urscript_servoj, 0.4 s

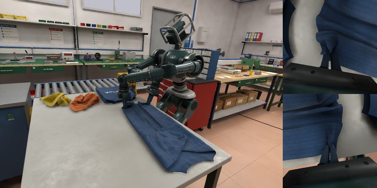R joints 71 -3 -95 103 -129 97 105, 343 98 820, 34 0 -94, 1 -100 1, 5. L joints 89 16 -107 66 -80 77 -132, 535 91 818, -9 0 -100, 0 100 0, 8. Torso joints 346. Base. Camera 971 1015 1274, -49 -81 -33, -86 50 6
servoj([1.2357, -0.0499, -1.6530, 1.8014, -2.2431, 1.6881, 1.8322]) # right
rq_move(244) # right
servoj([1.5487, 0.2836, -1.8698, 1.1595, -1.3910, 1.3449, -2.2985]) # left
rq_move(237) # left
set_torso([0.346])
set_base([0.000, 0.000, 0.0000])

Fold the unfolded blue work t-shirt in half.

servoj([1.2601, -0.0580, -1.6048, 1.8005, -2.1900, 1.7139, 1.8094]) # right
rq_move(255) # right
servoj([1.5800, 0.2876, -1.8495, 1.1304, -1.3746, 1.3833, -2.3325]) # left
rq_move(239) # left
set_base([0.000, 0.000, -0.0001])
